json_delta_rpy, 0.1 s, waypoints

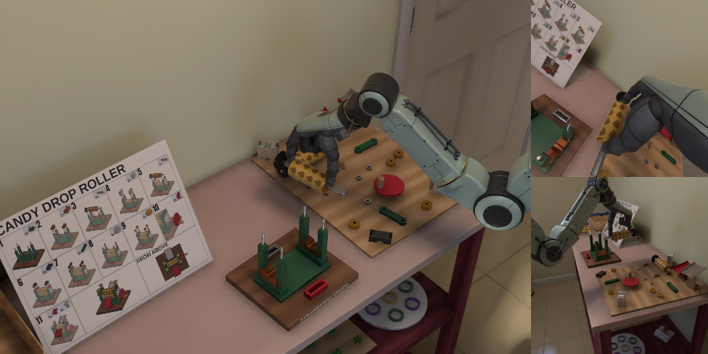R 646 238 196, 0 11 -99, 100 4 0, 61, tips 19 2 149, 19 111 150, 8 54 76, -14 52 67. Base. Camera -197 1321 1358, 51 -56 -66, -74 -67 0

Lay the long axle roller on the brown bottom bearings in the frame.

{"arm": {"position": {"x": -5.9, "y": 9.6, "z": 11.7}, "rotation": {"roll": 0.5, "pitch": -0.2, "yaw": 6.0}, "grip": 0.40, "thumb": {"thumb_x": 4.0, "thumb_y": 45.0, "thumb_z": -5.0}, "index": {"index_x": 4.0, "index_y": -44.5, "index_z": -4.9}, "middle": {"middle_x": 0.0, "middle_y": -0.8, "middle_z": 0.6}, "ring": {"ring_x": 0.0, "ring_y": -0.9, "ring_z": 0.3}}, "base": {"forward": 0.6, "left": 0.0, "turn_left": 0.0}}
